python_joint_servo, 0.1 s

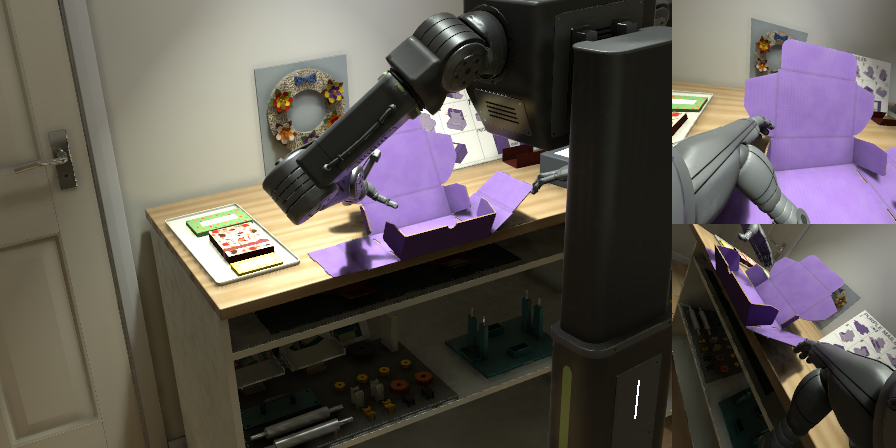R joints 29 83 -103 127 -48 -37 109, 264 -272 900, 14 6 -99, 91 39 15, 81, tips 12 -31 89, 18 110 89, 3 110 91, -11 111 88, -26 105 70. L joints 24 51 -60 106 40 -19 73, 454 88 950, -5 -77 -64, -100 1 6, 81, tips 13 31 89, 18 -110 89, 3 -111 91, -10 -111 88, -26 -105 70. Torso joints 881. Base. Camera -880 991 1597, 79 -47 -40, -53 -84 -7
right.servo_j([0.510, 1.455, -1.799, 2.223, -0.839, -0.639, 1.895])
right.gripper.move(0.081)
right.move_thumb(0.012, -0.031, 0.089)
right.move_index(0.018, 0.110, 0.089)
right.move_middle(0.003, 0.110, 0.091)
right.move_ring(-0.011, 0.111, 0.088)
right.move_little(-0.026, 0.105, 0.070)
left.servo_j([0.411, 0.883, -1.055, 1.848, 0.700, -0.332, 1.272])
left.gripper.move(0.081)
left.move_thumb(0.013, 0.031, 0.089)
left.move_index(0.018, -0.110, 0.089)
left.move_middle(0.003, -0.111, 0.091)
left.move_ring(-0.010, -0.111, 0.088)
left.move_little(-0.026, -0.105, 0.070)
torso.move(0.881)
base.move(0.000, 0.000, 0.000)

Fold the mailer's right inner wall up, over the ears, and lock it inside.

right.move_thumb(0.012, -0.031, 0.090)
right.move_middle(0.003, 0.111, 0.090)
right.move_ring(-0.011, 0.111, 0.087)
right.move_little(-0.026, 0.106, 0.069)
left.servo_j([0.364, 0.866, -1.025, 1.839, 0.648, -0.322, 1.282])
left.move_middle(0.004, -0.111, 0.091)
